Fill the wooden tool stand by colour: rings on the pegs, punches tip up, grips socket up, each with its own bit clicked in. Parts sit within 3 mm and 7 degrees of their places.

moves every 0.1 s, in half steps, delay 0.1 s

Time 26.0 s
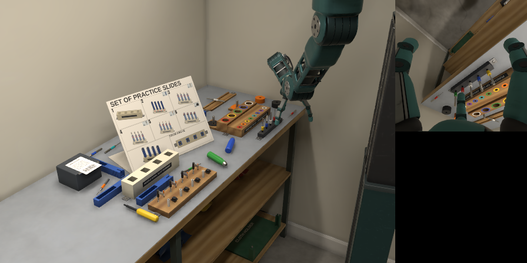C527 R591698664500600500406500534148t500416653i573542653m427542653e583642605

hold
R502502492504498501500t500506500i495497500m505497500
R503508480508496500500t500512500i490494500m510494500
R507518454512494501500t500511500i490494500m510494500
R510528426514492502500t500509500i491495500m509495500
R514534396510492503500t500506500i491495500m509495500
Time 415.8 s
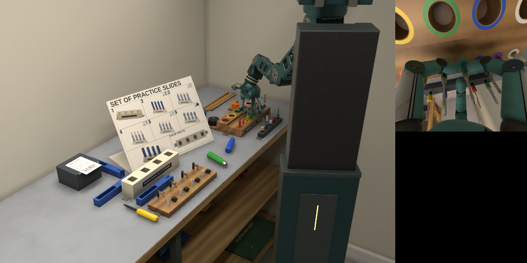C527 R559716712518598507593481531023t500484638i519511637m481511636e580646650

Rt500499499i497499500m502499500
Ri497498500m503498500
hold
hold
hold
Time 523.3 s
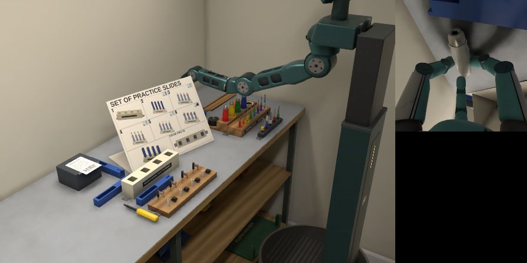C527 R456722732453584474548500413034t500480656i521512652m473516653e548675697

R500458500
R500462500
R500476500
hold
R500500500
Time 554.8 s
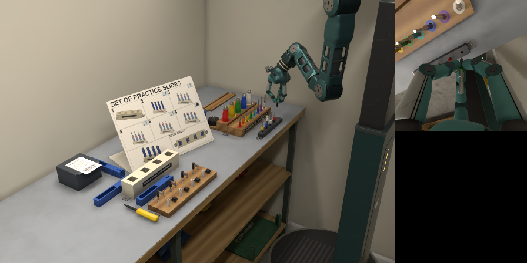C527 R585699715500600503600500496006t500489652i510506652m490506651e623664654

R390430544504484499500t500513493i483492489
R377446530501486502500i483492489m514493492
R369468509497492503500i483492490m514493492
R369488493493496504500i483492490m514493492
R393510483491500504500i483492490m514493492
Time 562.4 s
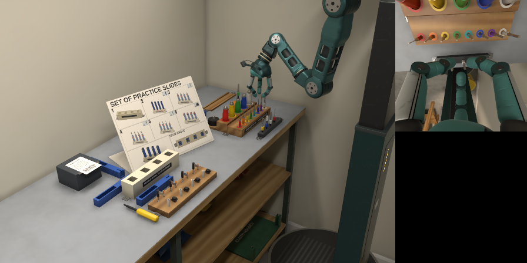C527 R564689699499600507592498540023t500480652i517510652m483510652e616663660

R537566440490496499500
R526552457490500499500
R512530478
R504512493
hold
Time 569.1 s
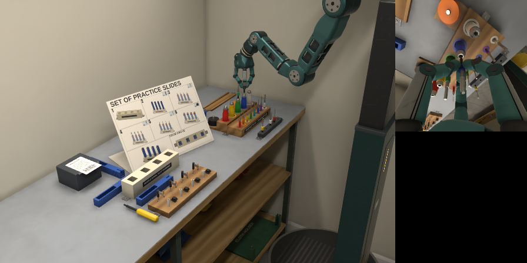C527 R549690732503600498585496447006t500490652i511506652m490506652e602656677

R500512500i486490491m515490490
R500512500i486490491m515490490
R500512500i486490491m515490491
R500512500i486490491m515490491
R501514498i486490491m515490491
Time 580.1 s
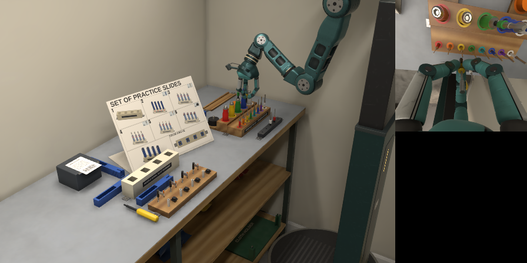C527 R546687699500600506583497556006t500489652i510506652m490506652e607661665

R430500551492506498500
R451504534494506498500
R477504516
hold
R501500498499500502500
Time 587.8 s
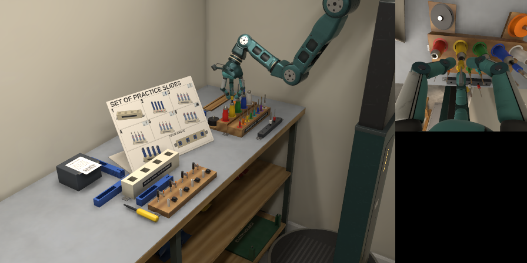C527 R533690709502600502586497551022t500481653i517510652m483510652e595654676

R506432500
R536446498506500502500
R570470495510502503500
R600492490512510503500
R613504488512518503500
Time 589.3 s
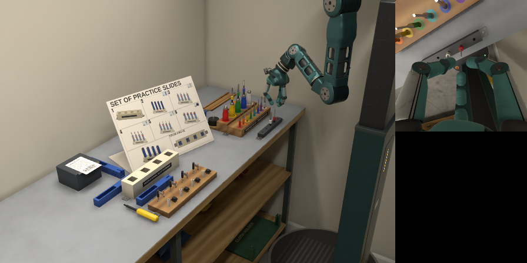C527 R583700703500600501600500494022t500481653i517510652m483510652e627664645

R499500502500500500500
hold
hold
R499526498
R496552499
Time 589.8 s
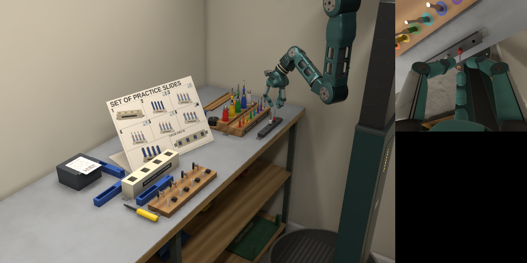C527 R583702704500600500600500492022t500481653i517510652m483510652e627664645

R499568498
R500562500
R501550498
R500536500
R500524500
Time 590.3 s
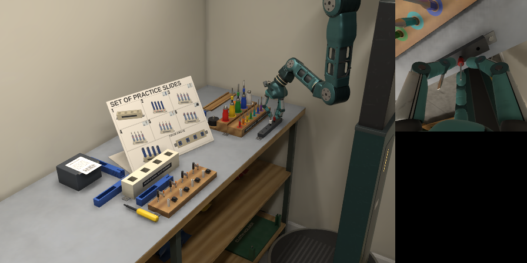C527 R583715704500600500600500492022t500481653i517510652m483510652e628664643

R500516500
hold
hold
hold
Rt500505500i496497500m504498500
hold
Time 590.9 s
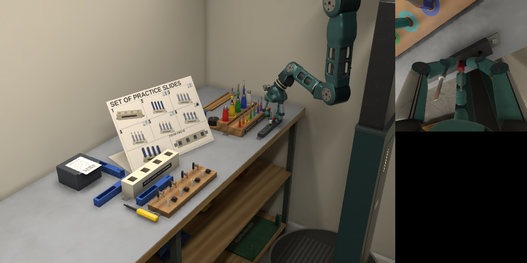C527 R583720704500600500600500492022t500481653i517510652m483510652e628664643

Rt500505500i495497500m504498500
Rt500505500i495497500m504498500
Rt500505500i495497500m504498500
Rt500501500i499500500m504498500
Ri500500499m504497500
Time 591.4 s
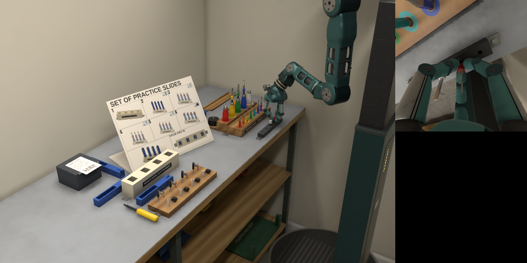C527 R583720704500600500600500492009t500487653i512507653m488507653e628664643

Rt500505498i494497497m503498498
Rt500510496i488493494m508495495
Rt500512494i485491492m511494493
hold
Ri487492493
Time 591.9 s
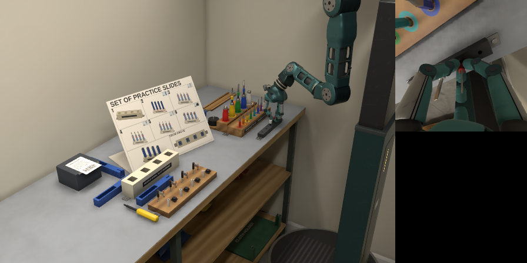C527 R583720704500600500600500492007t500488653i511506653m490506652e628664643

hold
hold
R500488500
R500474500
R500460500
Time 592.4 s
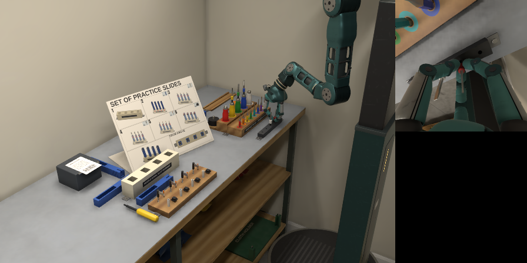C527 R583719704500600500600500492006t500489653i511506653m490506652e628664643

R500450500
R500440500
R500440500
R500462500
R500484500
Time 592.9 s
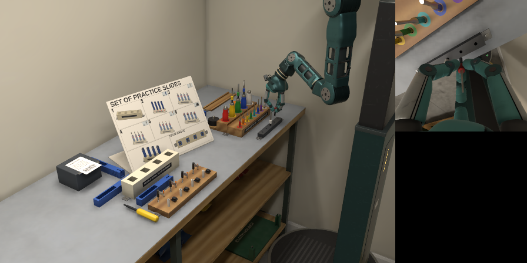C527 R583707704500600500600500492006t500489653i511506653m490506652e628664644

R500498500
hold
hold
hold
R476480510504486499500
R452456522507470498500
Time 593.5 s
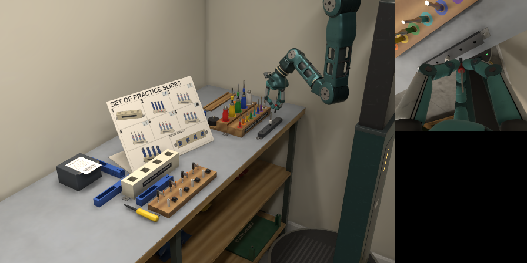C527 R583704704500600500600500492006t500489653i511506653m490506652e627664645

R431428533511456497500i486491492m512493493
R420412536514450496500t500510495i487491492m511494493
R414402534516448496500i487492492
R410402531518452497500t500511495i486491492m512493493
R405408528516460502500t500512494i485490491m513493492
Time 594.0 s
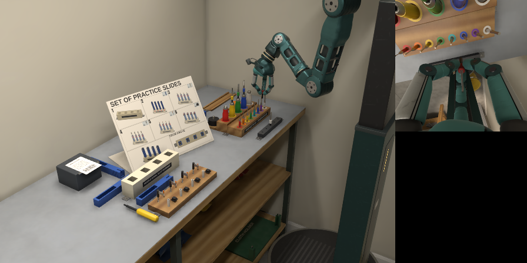C527 R566686712501599511596496528006t500489653i510506653m490506652e615662664

R399416522516468509500t500514493i483489489m515492491
R391426511513472512500t500512494i485490491m513493492
R389442496507470510500t500510495i488491493m511494494
R395480467496466499500i488491493
R411524440487466488500t500511495i487491492m511494493
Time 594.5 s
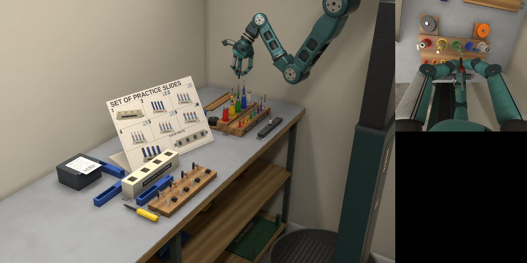C527 R539666716491597523583495555006t500489653i510506653m490506652e595653679

R442568426480472482500i487491492
R471592425479482480500t500512494i485490491m513493492
R489592443481494484500t500514493i483489489m515492491
R494574463486500492500t500514492i483488488m515491490
R498542483490502497500i483488488
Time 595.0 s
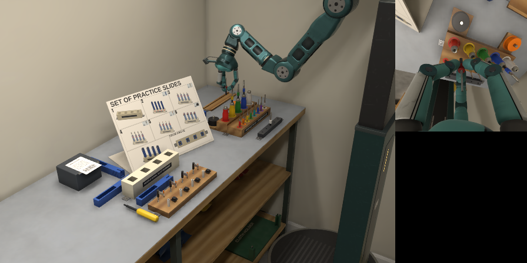C527 R525681699502600507570494572006t500489653i510506653m490506652e587651675

R500516494496502501500i483489489
Rt500510495i488491493m510494494
Ri488491493
Ri488491493
R501504502501500502500i488491492
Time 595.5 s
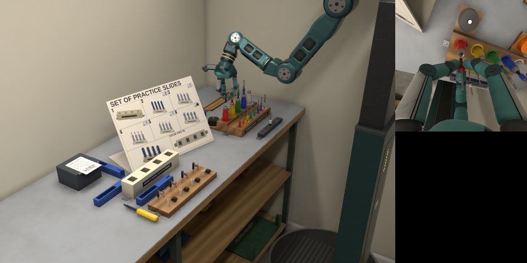C527 R525687697503600503571496571006t500489653i510506653m490506652e588652674

R500508506501500504500i488491492
R500510506i488491492
R499510502i488491493
R500512500i488491493
R500514500i488491493
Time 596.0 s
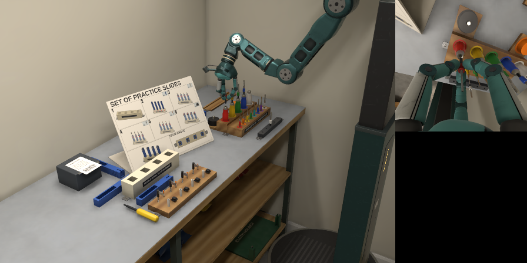C527 R525689698500600503571498571006t500489653i510506653m490506652e589652674

R500512500i488491492
R500512500i488491492
R500512500i488490492
R500512500i488491493
R500512500i488491493
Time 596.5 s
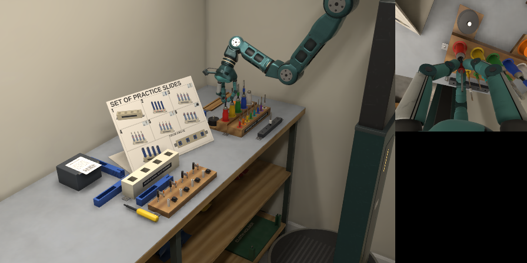C527 R525692698501600503571498571006t500489653i510506653m490506652e590653674

R500512500i488491493
R500514500t501511494i487490491m512493493
R502516501t501513493i485489490m513492492
Rt501514493i483488489m515492491
R500500500t501514493i483488489
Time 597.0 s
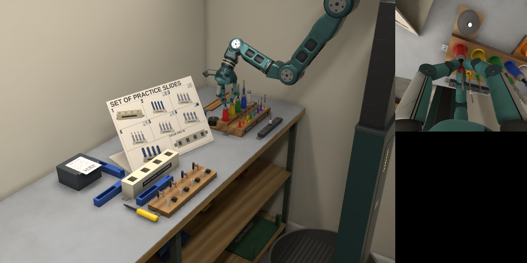C527 R525694698500600503571498571006t500489652i510506653m491505651e590653673

Rt501514493i484488489
Rt501514493i483488489
Rt501514493i483488489
Rt501514493i484488489
Rt501514493i484488489
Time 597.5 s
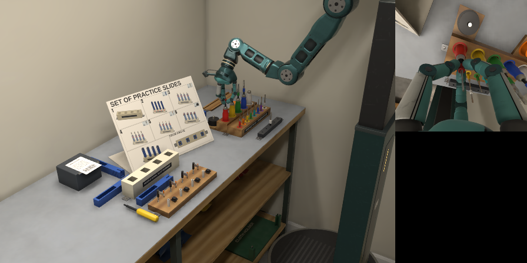C527 R525694698501600503571498571006t500489653i510506653m491505651e590653673

Rt501518490i478485485m520489487
R502502499500498500500t501523486i473482478m525486481
R502506499t501523486i472481478m526485481
R502510501t501525484i471480475m527484478
R502514501t501527482i468479472m530483475
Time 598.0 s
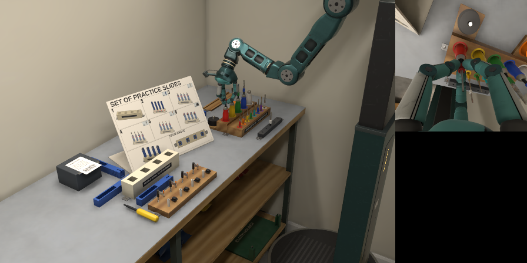C527 R525694698500600503570498571005t500489652i510506652m491505651e590653673

R502520501t501530479i465477467m533481470
R501524498t501531478i464477465m534481469
R500524500t501531478i464477465
R500520500t501531478i464477465
R502518501t501531478i464477466
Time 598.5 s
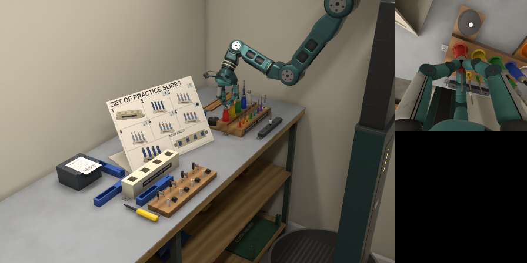C527 R525695698500600503570498571004t500490652i510506652m491505651e590653673

R502514501t501531478i464477466
R502506501t501531478i464477466
R500500500t501531478i464477466
Rt501531478i464477466
Rt501531478i464477466
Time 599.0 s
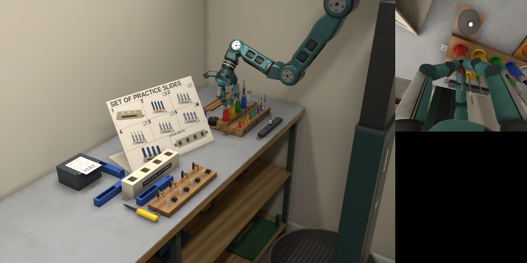C527 R525695698500600503570498571004t500490652i510506652m491505651e591654673

Rt501528481i467478470m531482473
Rt501531478i464477465m534481469
Rt501527482i468479472m530483476
Rt501523486i473481478m525486481
Rt501524484i471480476m527485479
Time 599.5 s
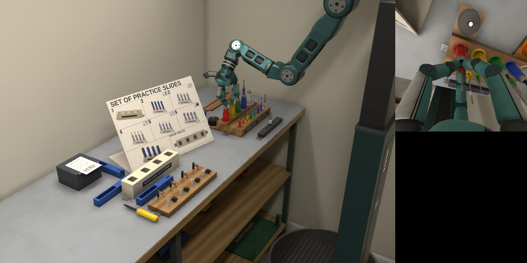C527 R525695698500600503570498571004t500490652i510506652m491505651e590653673

Rt501521488i475483481m524487483
Rt500508496i489493494m510495495
Rt500499500i500500499m500500501
Ri501500500m499500500
Rt500499499i501501499m499501499
Rt500499499i501501499m498501499
Rt500495500i504502500m496502500
Rt500493500i505503500m494504500
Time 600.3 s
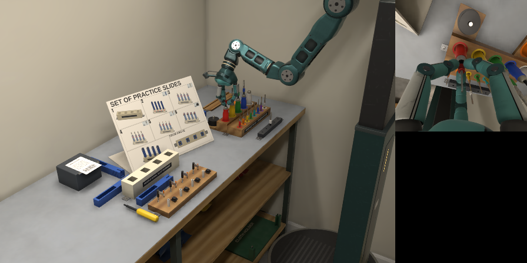C527 R525695698501600503570498571010t500487652i512507652m489507651e590653673

Rt500495500i504502500m496502501
Rt500498500
hold
hold
R500488500m499500500
R500474500
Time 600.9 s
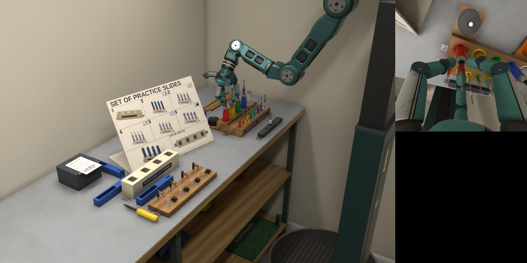C527 R525695698501600503570498571022t500481652i517510652m484509652e590653673

R500458500
R500448500
R500436500
R506430502
R532444505507500506500
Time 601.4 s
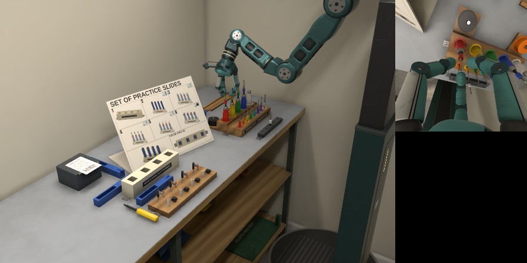C527 R525682698500600503570498571022t500481652i517510652m483510652e588652675

R564466509513502512500
R592488511517508515500
R607502511515514514500
R617520504510516509500
R618534495503516503500
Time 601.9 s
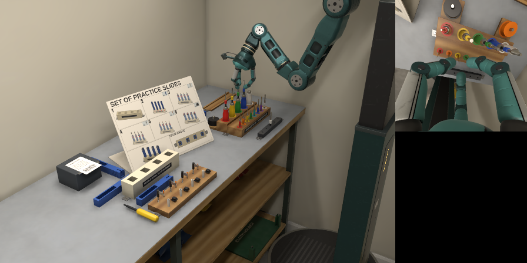C527 R545677700490598514575498566022t500481652i517510652m483510652e601658670

R614548484497516495500
R606558477491518489500
R596574477485522487500
R580582481480524488500
R552578494481524493500
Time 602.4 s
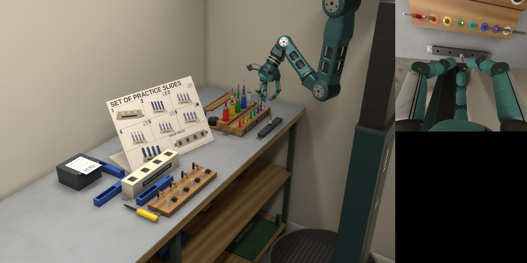C527 R572692696497600509585498553022t500481652i517510652m483510652e622664654

R521564508485520496500
R503538511492512498500
R498514506
hold
hold
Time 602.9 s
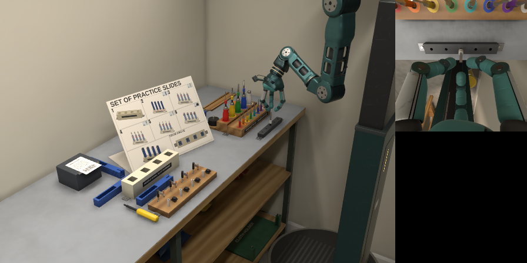C527 R577703696500600500590500543022t500481652i517510652m483510652e625664649

hold
R500500500
R499514502
R498540501
R498558501
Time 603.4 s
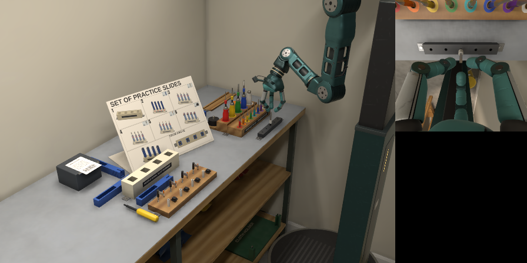C527 R577704696500600500590500543022t500481652i517510652m483510652e625664649

R500562500
R500556500
R500544500
R500530500
R500518500
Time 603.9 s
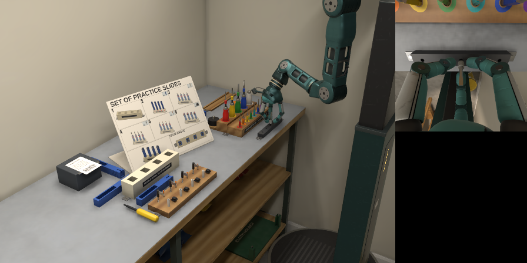C527 R577718696500600500590500543022t500481652i517510652m483510652e626664647

R500510500
R500504500
hold
hold
Rt500505500i496498500m504498500
hold
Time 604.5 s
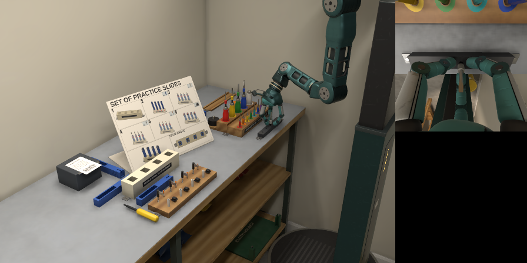C527 R577720696500600500590500543022t500481652i517510652m483510652e627664647

Rt500505500m504498500
Rt500505500i496498500m504498500
Rt500505500i496498500m504498500
Rt500505500i496498500m504498500
Rt500501499i499500499m501499499
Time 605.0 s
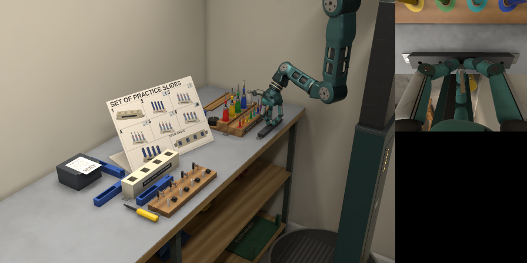C527 R577720696500600500590500543010t500488653i512507652m488507653e627664647

Rt500505497i493496496m507496496
Rt500510494i487493492m513492492
Rt500513493i484491490m516491490
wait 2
R500488500
R500474500
R500460500
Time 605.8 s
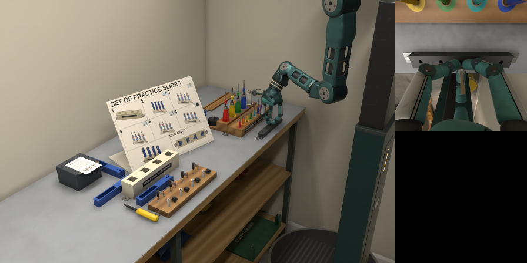C527 R577719696500600500590500543006t500489652i510506651m490506652e627664647

R500450500
R500440500
R500440500
R500460500
hold
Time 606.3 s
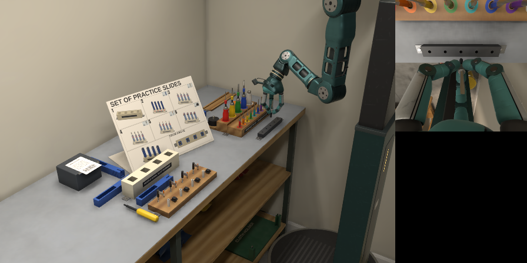C527 R577706696500600500590500543006t500489652i510506651m490506652e626664648

hold
hold
R495476519504498499500
R489450540510496501500
R481428567515498500500
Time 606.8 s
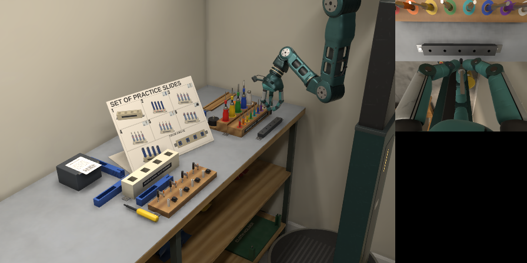C527 R576701698500600502590499544006t500489652i510506651m490506652e625664650

R474422586515502498500
R466422601513510497500
R460428605511516499500
R455442608502526499500
R453460609496532499500
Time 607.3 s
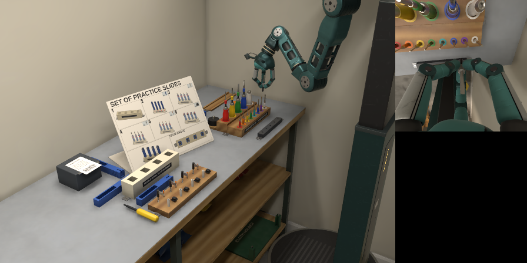C527 R568682722502599513593494537006t500489652i510506651m490506652e613661670

R451490603489540501500
R451518588485542502500
R463540558484536504500
R477548531489526503500
R491536510495514503500
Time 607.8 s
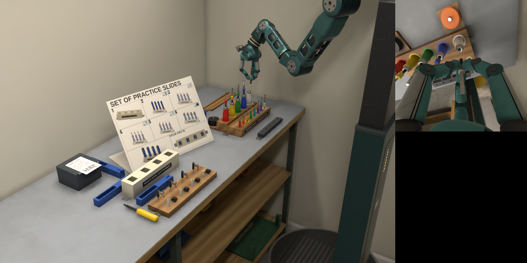C527 R557684743504600500600496506006t500489652i510506651m490506652e603651690

hold
R501502498
hold
hold
Ri486491491m515490490
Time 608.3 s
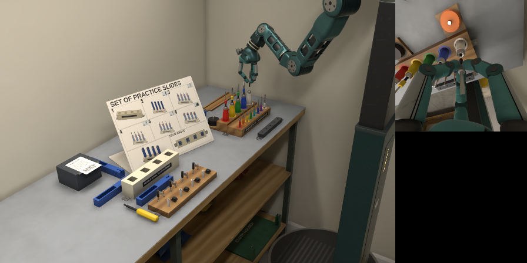C527 R557687744503600499600497502006t500489652i510506651m490506652e603651690

R500502500
R500506500
R499510498
R498512499
R500512500
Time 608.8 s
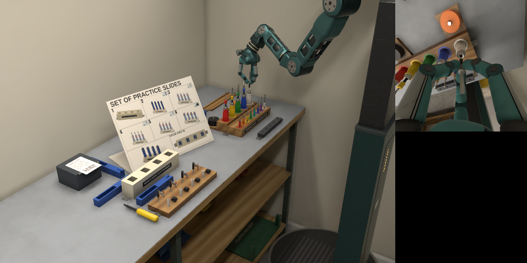C527 R556689744503600499600497502006t500489652i510506651m490506652e603651690

R500512500
R500512500
R500512500
R500512500
R501512498i486491491m515490490
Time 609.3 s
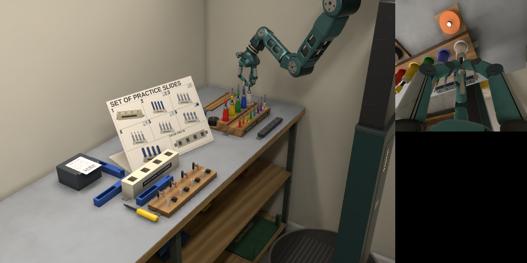C527 R556692744503600499600497502006t500489652i510506651m490506652e603651689

R501512498i486491491m515490490
R500512500i486491492m514490491
R500514500i486491492m514490491
R500516500i486491492m514490491
R500498500i486491492m514490491
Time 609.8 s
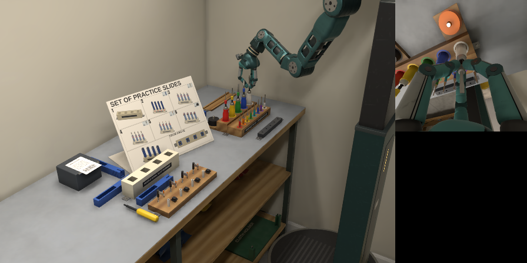C527 R556694744502600499600498502006t500489652i510506651m490506652e603652689

Ri486491492m514490491
Ri486491491m514490491
Ri486491491m514490491
Ri486490491m514490491
Ri486490491m514490491
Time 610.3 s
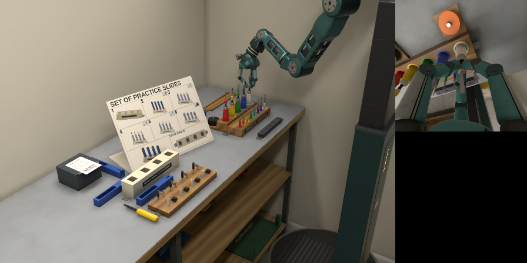C527 R556694744503600499600497502006t500489652i510506652m490506652e603652689

R501498498499502502500t500520488i477485483m523485483
R501502498t500529479i467480469m534479469
R502506499t500529479i466479468m534479468
R502510499t500529479i467479469m534479468
R502512499i467479469m534479468
